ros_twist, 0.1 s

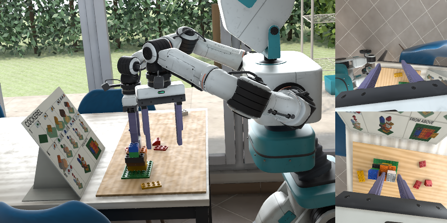R 529 -41 116, 0 0 -100, -8 -100 0, 44. L 424 280 220, 0 0 -100, 99 16 0, 76. Base. Camera 387 1606 733, 1 -95 -30, -100 1 -7

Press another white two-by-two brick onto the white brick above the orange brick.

right_twist: {linear: {x: 0.000, y: 0.000, z: 0.000}, angular: {x: 0.00, y: 0.00, z: 0.00}}
right_gripper: {position: 0.044}
left_twist: {linear: {x: 0.000, y: 0.000, z: 0.000}, angular: {x: 0.00, y: 0.00, z: 0.00}}
left_gripper: {position: 0.076}
cmd_vel: {linear: {x: 0.000, y: 0.000}, angular: {z: 0.00}}
